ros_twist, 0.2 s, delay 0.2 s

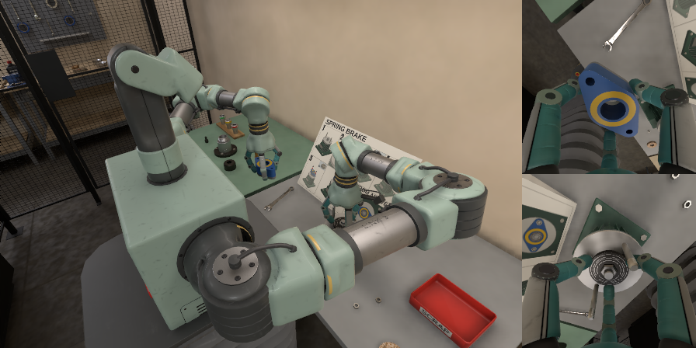R 453 6 129, 1 0 -100, -100 -1 -1, 52, tips 0 -35 146, 30 18 146, -29 16 146. L 350 274 214, 0 0 -100, 100 1 0, 55, tips 0 39 147, 30 -17 146, -30 -15 146. Base. Camera -18 -445 758, 36 74 -57, 86 -50 -10

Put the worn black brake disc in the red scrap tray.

right_twist: {linear: {x: -0.003, y: -0.004, z: 0.105}, angular: {x: 0.00, y: 0.00, z: 0.00}}
right_gripper: {position: 0.038}
right_thumb: {thumb_x: 0.000, thumb_y: 0.000, thumb_z: 0.000}
right_index: {index_x: 0.000, index_y: 0.000, index_z: 0.000}
right_middle: {middle_x: 0.000, middle_y: 0.000, middle_z: 0.000}
left_twist: {linear: {x: 0.000, y: 0.000, z: 0.000}, angular: {x: 0.00, y: 0.00, z: 0.00}}
left_gripper: {position: 0.040}
left_thumb: {thumb_x: 0.000, thumb_y: 0.000, thumb_z: 0.000}
left_index: {index_x: 0.000, index_y: 0.000, index_z: 0.000}
left_middle: {middle_x: 0.000, middle_y: 0.000, middle_z: 0.000}
cmd_vel: {linear: {x: 0.000, y: 0.000}, angular: {z: 0.00}}
